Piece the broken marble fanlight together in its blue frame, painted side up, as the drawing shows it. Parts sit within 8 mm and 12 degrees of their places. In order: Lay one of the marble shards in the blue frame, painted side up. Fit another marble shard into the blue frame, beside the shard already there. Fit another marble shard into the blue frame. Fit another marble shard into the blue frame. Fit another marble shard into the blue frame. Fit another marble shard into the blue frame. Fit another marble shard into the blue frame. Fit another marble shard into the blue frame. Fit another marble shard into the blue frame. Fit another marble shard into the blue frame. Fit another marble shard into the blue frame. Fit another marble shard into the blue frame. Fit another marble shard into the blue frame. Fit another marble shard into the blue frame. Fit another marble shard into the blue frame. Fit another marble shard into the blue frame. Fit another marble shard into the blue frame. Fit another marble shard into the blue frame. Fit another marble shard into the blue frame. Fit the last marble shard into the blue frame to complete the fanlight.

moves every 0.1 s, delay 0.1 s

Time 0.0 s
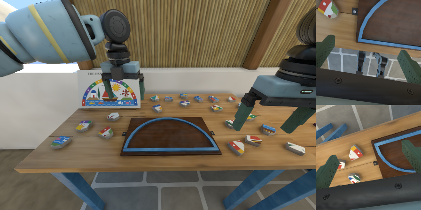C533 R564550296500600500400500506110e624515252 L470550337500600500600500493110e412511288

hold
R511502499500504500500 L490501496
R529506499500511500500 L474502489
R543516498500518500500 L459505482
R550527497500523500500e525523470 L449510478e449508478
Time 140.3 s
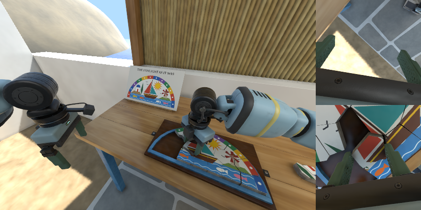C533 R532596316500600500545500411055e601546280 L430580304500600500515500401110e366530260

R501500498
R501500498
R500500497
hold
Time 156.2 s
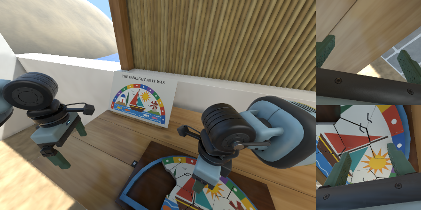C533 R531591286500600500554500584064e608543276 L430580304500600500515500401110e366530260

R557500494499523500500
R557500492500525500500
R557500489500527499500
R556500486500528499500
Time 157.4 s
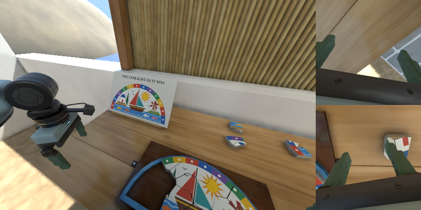C533 R604592263499600500598501480064e644546200 L430581304500600500515500401110e366530260

R525512481499512499500e493503467
R514515489500508499500e495501480
R505510496
R501503499
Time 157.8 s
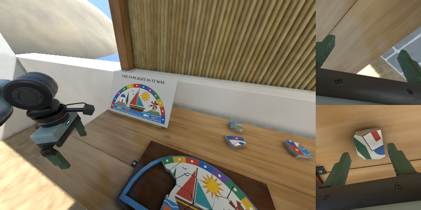C533 R614596256500600500594500465064e641547184 L430580304500600500515500401110e366530260

hold
hold
R501505500500499500500
R501510501
R501510501500499500500
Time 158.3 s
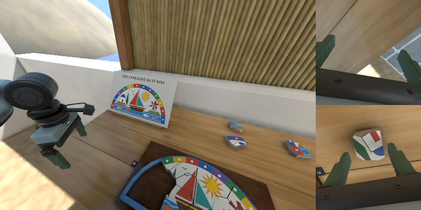C533 R614597256500600500594500465064e641547183 L430580304500600500515500401110e366530260

R500507500
hold
hold
R500500500500500500462
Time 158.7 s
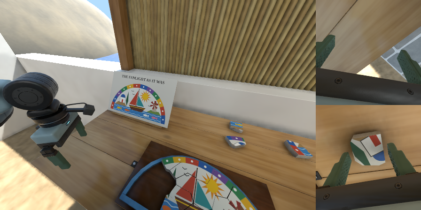C533 R614601256500600500594500466064e641547183 L430580304500600500515500401110e366530260

hold
hold
hold
hold
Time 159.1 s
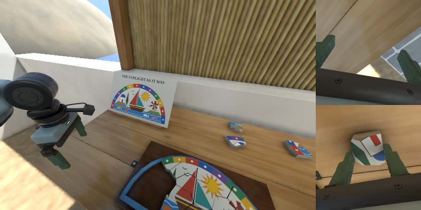C533 R614601256500600500594500466051e641547183 L430580304500600500515500401110e366530260

hold
R499487501
R497474502500498500500
R486470510500490500500
R472473519499481501500
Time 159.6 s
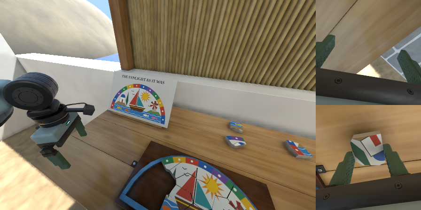C533 R613594257500600500595500469051e641547184 L430580304500600500515500401110e366530260

R459483526499472500500
R452493529500466500500
R448498528500462501500
R447500526500459501500e494495568
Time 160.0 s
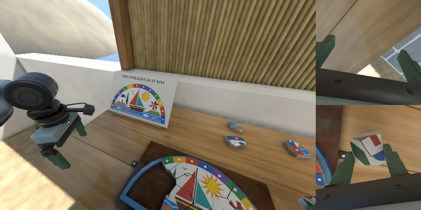C533 R594587267500600499599500513051e644545206 L430580304500600500515500401110e366530260

R446500524501457501500e487492568
R445500523501455501500
R444499520500454501500
R443499518500453501500
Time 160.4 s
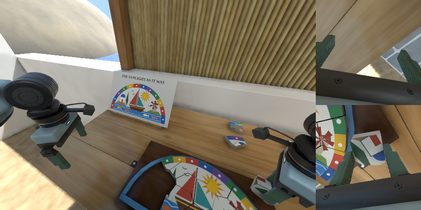C533 R571587278500600500569500572051e639543236 L430580304500600500515500401110e366530260

R443500516500453501500
R442500513501453501500e458498554
R442500510501455501500e453497549
R442499509500456500500e450498545
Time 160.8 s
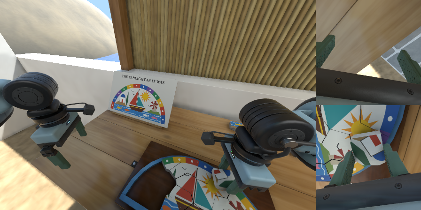C533 R548588283500600499513501599051e623543263 L430580304500600500515500401110e366530260

R441500507500459500500e447499540
R441500504500461501500e447498533
R444501502500466501500
R450502500501472501500
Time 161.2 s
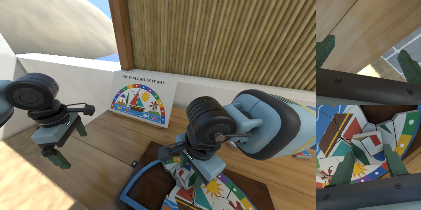C533 R520588286500600499446501584051e599542281 L430581304500600500515500401110e366531260

R463506499501480501500
R477508500500488501500
R490506500500495500500
R498502500500499500500
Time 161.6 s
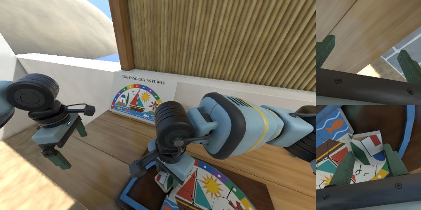C533 R505591286500600499426500567051e583544288 L430581304500600500515500401110e366531260

hold
hold
R501500500500499500500
R501503500
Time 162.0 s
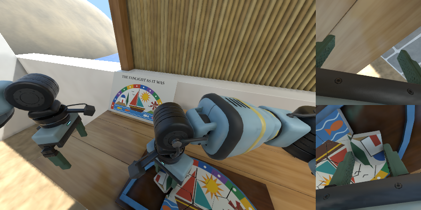C533 R505591286500600500426500567051e583544288 L430581304500600500515500401110e366531260

R501507500
R501510500
R500511500
R500511500
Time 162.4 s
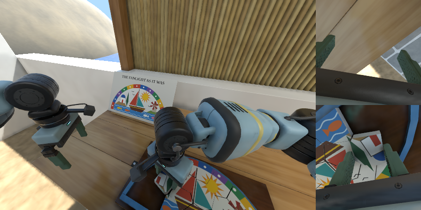C533 R506594286500600500425500566051e583546288 L430581304500600500515500401110e366531260

R501507500
R502502500
R502499500
R503499500
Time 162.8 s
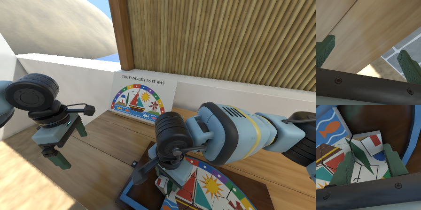C533 R506597286500600499425500566051e583548287 L430581304500600500515500401110e366531260

hold
R502500500
hold
R501500500500499500510
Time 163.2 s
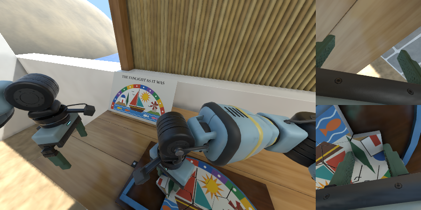C533 R507597286500600500425500566051e584548287 L430581304500600500515500401110e366531260

R500500500500499500507
R500500500500500500500
hold
hold
hold
